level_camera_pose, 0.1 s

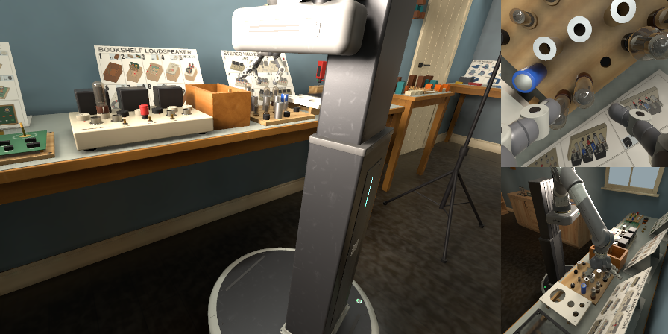R 85 123 1317, 0 100 0, -99 0 16, 55, tips 0 -40 175, 30 125 157, 0 38 178, -30 122 159. Base. Camera 1086, 1 41 91, 100 -4 0
R521531579500600500401500516055t500500500i500500500m500500500r500500500 B500500500

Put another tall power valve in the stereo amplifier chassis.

R521535579500600500401500516047t500504500i500499500m500496500r500503497
